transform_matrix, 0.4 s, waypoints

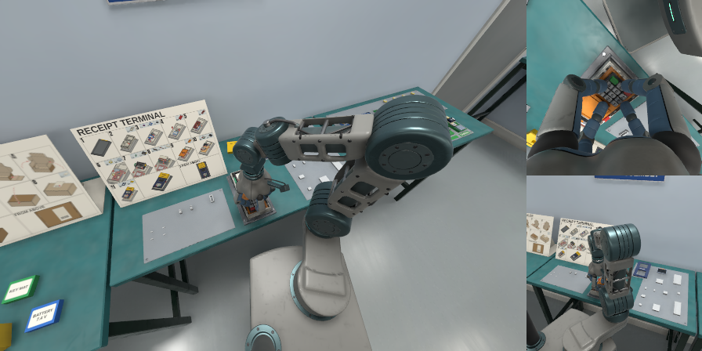R 328 167 63, 0 0 -100, -32 95 0, 39, tips 0 -29 158, 29 0 157, 0 29 157, -29 0 157. Base. Camera 13 159 636, 59 -4 -81, -6 -100 0
matrix: -0.946 -0.324 -0.002 0.328 -0.324 0.946 0.002 0.167 0.002 0.003 -1.000 0.063; gripper: 0.039; thumb: 0.000 -0.029 0.158; index: 0.029 0.000 0.157; middle: 0.000 0.029 0.157; ring: -0.029 0.000 0.157
base: 0.000 0.000 0.000

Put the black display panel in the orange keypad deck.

matrix: -0.946 -0.324 -0.003 0.328 -0.324 0.946 0.002 0.167 0.002 0.003 -1.000 0.063; gripper: 0.155; thumb: 0.000 -0.089 0.159; index: 0.115 0.000 0.145; middle: 0.000 0.091 0.158; ring: -0.115 0.000 0.145
